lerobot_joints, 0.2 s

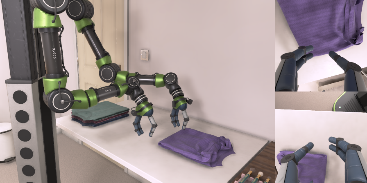R joints -34 -5 103 -44 -83 -111, 443 -86 127, 6 -9 -99, -81 58 -10, 40, tips 0 -29 145, 12 28 147, -12 28 147. L joints -14 21 71 37 -62 123, 624 11 128, 6 -9 -99, 46 -88 11, 41, tips 0 29 146, 12 -28 147, -12 -28 147. Torso joints 745. Base. Camera 412 -1110 590, -1 97 -25, 100 1 1
{"right_j1.pos": -34.1, "right_j2.pos": -4.9, "right_j3.pos": 103.2, "right_j4.pos": -43.5, "right_j5.pos": -83.0, "right_j6.pos": -111.2, "right_grip.pos": 32, "right_thumb_x.pos": 0.0, "right_thumb_y.pos": -28.9, "right_thumb_z.pos": 145.5, "right_index_x.pos": 11.5, "right_index_y.pos": 28.2, "right_index_z.pos": 146.8, "right_middle_x.pos": -11.5, "right_middle_y.pos": 28.2, "right_middle_z.pos": 146.6, "left_j1.pos": -14.2, "left_j2.pos": 20.8, "left_j3.pos": 71.0, "left_j4.pos": 37.1, "left_j5.pos": -62.2, "left_j6.pos": 122.7, "left_grip.pos": 32, "left_thumb_x.pos": 0.0, "left_thumb_y.pos": 29.3, "left_thumb_z.pos": 145.8, "left_index_x.pos": 11.5, "left_index_y.pos": -28.4, "left_index_z.pos": 146.7, "left_middle_x.pos": -11.5, "left_middle_y.pos": -28.4, "left_middle_z.pos": 147.0, "t1.pos": 745.2, "forward.pos": 0.0, "left.pos": 0.0, "turn_left.pos": 0.0}

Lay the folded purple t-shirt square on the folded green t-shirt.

{"right_j1.pos": -37.2, "right_j2.pos": -2.4, "right_j3.pos": 99.8, "right_j4.pos": -46.0, "right_j5.pos": -83.4, "right_j6.pos": -108.4, "right_grip.pos": 31, "right_thumb_x.pos": 0.0, "right_thumb_y.pos": -28.5, "right_thumb_z.pos": 145.5, "right_index_x.pos": 11.5, "right_index_y.pos": 28.5, "right_index_z.pos": 146.8, "right_middle_x.pos": -11.5, "right_middle_y.pos": 28.6, "right_middle_z.pos": 146.6, "left_j1.pos": -10.6, "left_j2.pos": 18.4, "left_j3.pos": 73.6, "left_j4.pos": 39.3, "left_j5.pos": -61.5, "left_j6.pos": 120.5, "left_grip.pos": 31, "left_thumb_x.pos": 0.0, "left_thumb_y.pos": 28.8, "left_thumb_z.pos": 145.7, "left_index_x.pos": 11.5, "left_index_y.pos": -27.4, "left_index_z.pos": 146.7, "left_middle_x.pos": -11.5, "left_middle_y.pos": -27.9, "left_middle_z.pos": 146.9, "t1.pos": 745.2, "forward.pos": 0.1, "left.pos": -0.1, "turn_left.pos": 0.0}
